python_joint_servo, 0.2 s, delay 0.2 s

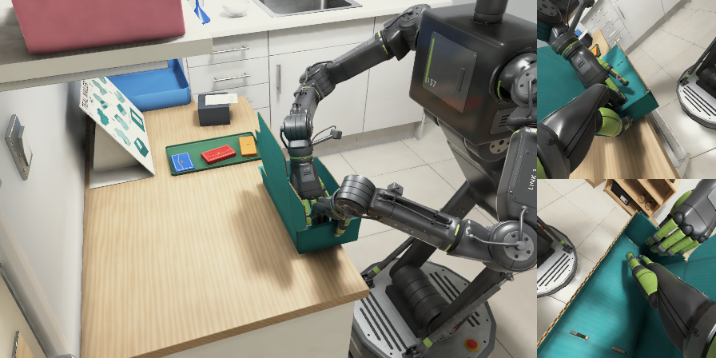R joints 54 26 -70 93 68 -73 -29, 431 -37 817, 1 -24 -97, 3 97 -24, 29, tips 55 104 74, 27 143 97, 4 152 103, -18 145 98, -40 121 88. L joints 35 35 -40 99 77 -81 -51, 421 116 849, 0 0 -100, 4 100 0, 4, tips 16 -46 121, 20 -65 125, 4 -66 124, -13 -66 121, -27 -68 109. Torso joints 437. Base. Camera 802 831 1589, -23 -78 -59, -95 31 -3
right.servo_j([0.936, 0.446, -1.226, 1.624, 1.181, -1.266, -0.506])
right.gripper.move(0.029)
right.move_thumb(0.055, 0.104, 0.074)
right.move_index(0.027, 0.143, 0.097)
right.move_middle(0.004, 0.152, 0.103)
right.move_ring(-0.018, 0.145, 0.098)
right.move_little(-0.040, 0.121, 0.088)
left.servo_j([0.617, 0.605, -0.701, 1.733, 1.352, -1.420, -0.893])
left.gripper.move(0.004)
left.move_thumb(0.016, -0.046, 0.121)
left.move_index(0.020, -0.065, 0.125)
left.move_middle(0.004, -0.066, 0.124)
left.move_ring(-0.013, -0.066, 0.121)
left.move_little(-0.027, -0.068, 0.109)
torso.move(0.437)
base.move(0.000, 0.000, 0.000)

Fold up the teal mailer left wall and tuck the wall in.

right.servo_j([0.970, 0.419, -1.239, 1.615, 1.177, -1.329, -0.470])
right.gripper.move(0.024)
right.move_middle(0.004, 0.142, 0.113)
right.move_little(-0.040, 0.123, 0.085)
left.servo_j([0.616, 0.603, -0.701, 1.731, 1.352, -1.417, -0.893])
left.move_thumb(0.016, -0.045, 0.120)
left.move_index(0.020, -0.066, 0.125)
left.move_middle(0.004, -0.067, 0.124)
left.move_ring(-0.013, -0.068, 0.121)
left.move_little(-0.027, -0.070, 0.109)
